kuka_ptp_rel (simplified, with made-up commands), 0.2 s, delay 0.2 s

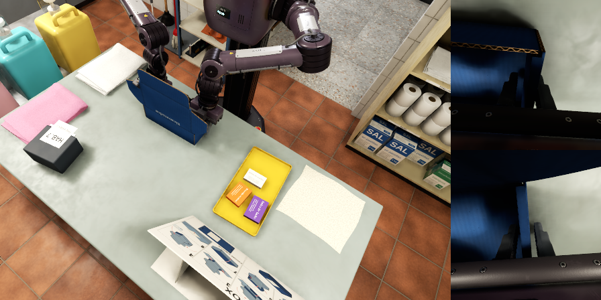R joints 100 30 -106 101 -74 -2 162, 502 -103 885, 15 0 -99, -3 -100 0, 24. L joints 104 30 -112 102 -70 0 159, 506 113 886, 16 0 -99, 3 100 0, 24. Torso joints 688. Base. Camera 1046 426 1749, -49 -19 -85, -49 86 9

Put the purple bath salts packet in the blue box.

R: PTP_REL {A1 0.01, A2 0.07, A3 0.04, A4 -0.18, A5 -0.14, A6 0.40, A7 -0.30}
L: PTP_REL {A1 0.00, A2 -0.04, A3 -0.01, A4 -0.13, A5 0.00, A6 0.06, A7 -0.08}
